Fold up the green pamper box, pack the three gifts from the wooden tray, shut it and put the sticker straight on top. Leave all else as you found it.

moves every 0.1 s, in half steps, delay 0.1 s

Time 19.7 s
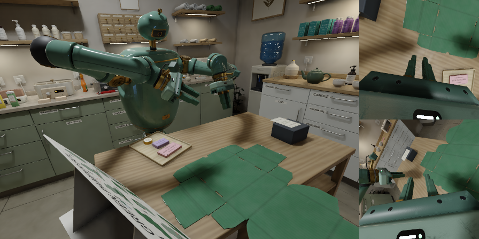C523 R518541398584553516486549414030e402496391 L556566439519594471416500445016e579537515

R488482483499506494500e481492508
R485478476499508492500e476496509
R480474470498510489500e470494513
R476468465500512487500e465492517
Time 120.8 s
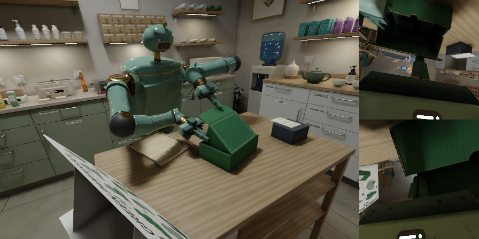C523 R530586401564520426576495565002e449559387 L547564433552564443574500568000e578522503

L504548498506502505500
L506538495
L504522495
L500508500
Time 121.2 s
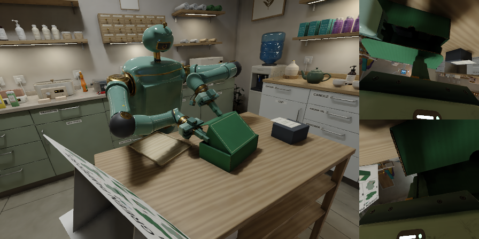C523 R530586401564520426576495565002e449559387 L547573433550567445574500567000e579529502

L496494505
L494486508
L496490505
hold
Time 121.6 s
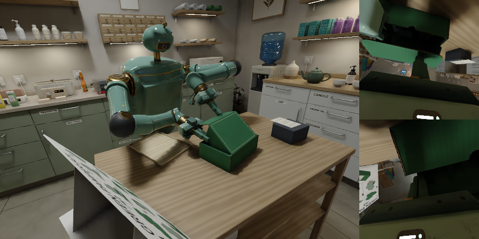C523 R530586401564521426576494565002e449559387 L547571433550567445574500567000e579528502

hold
R498500499500500500522
L499500502
R499500502
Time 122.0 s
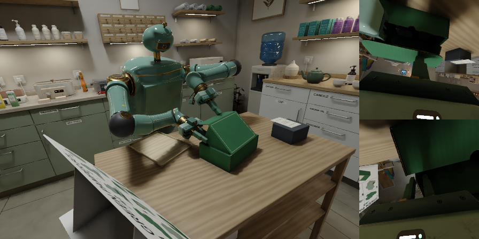C523 R530586401564520426576495565024e449558386 L547571434550567445574500567000e579527502

hold
R495498506
R479492529e484546511
R455486544502500504492e467576518
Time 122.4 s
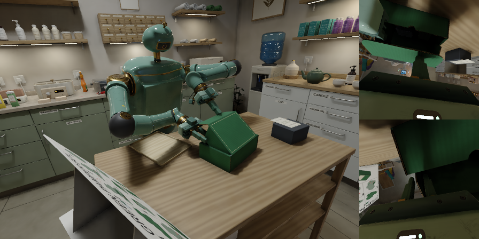C523 R529585402564521426576494565024e449559387 L546571434550567445574500567000e579527502

R440486507513496520500e440518490
R439484457527492538513e415434459
R463464433541494548500e425380454
R490442433546494552508e448378469
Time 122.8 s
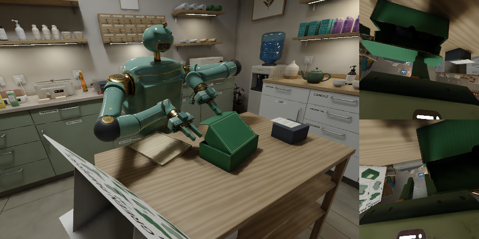C523 R517582400561543433574500567029e436561384 L546571434550567445574500567000e579527502

R517444450531468556500e468412486
R538460466510438557506
R551476468497422555500
R560484470492418554507
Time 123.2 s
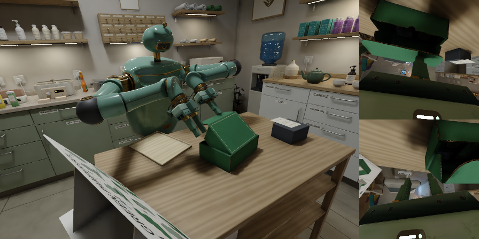C523 R522572390550576459547515587043e429542380 L546571434550567445574500567000e579528502

R560486470491416556500
R558486469491416556507
R557488467491416556500
R557490470489414554507
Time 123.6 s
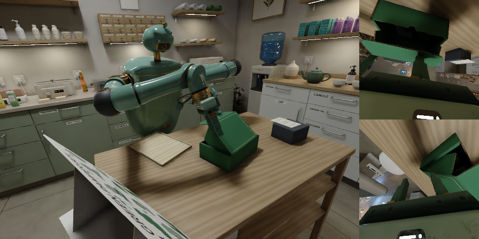C523 R535569383533593482478526594057e443536382 L546571434550567445574500567000e579527502

R558498483485414546500
R555506496481412536507
R557514510476408525500
R559524521475406516507
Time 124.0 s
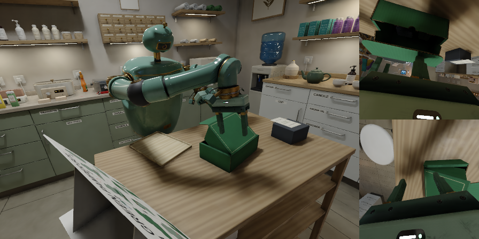C523 R548569381513598487419518555071e468532392 L546571434550567445574500567000e579527502

R561530528475402514500
R562530531475400514508
R562532534476402512500
R561534533477404510504
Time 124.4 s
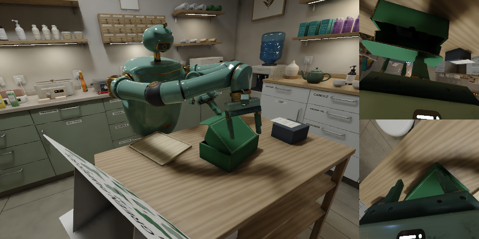C523 R561575387515597481402512484086e481537403 L546571434550567445574500567000e579527502

R552548527480418510500
R542564521481434508500
R523578512489462504500
R509578504
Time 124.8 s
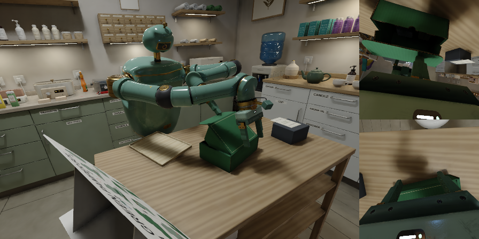C523 R571587393520596479425501433090e488542412 L546571434550567445574500567000e579527502

R502548501
R499516502
R497502500498500499500
R498500499
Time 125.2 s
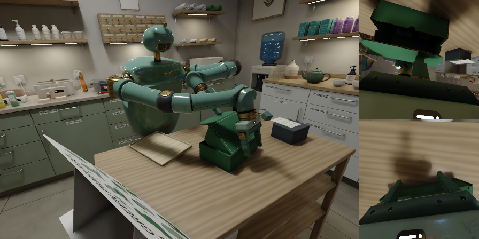C523 R572596393520596479427500432090e489547413 L546571434550567445574500567000e579527502

hold
R495498506 L501500498
R489498514
R486500512 L502502497
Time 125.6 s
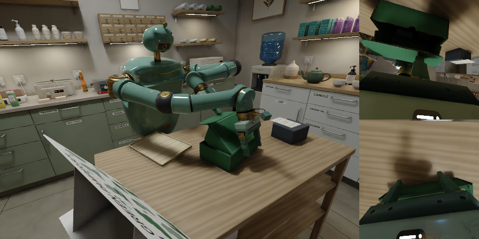C523 R571596394520596479427500432090e488548412 L547571434550567445574500567000e579527502

R489502512 L505506494
R492502507498500499500 L511512488
R498500503497500498500 L515518484
L518520483
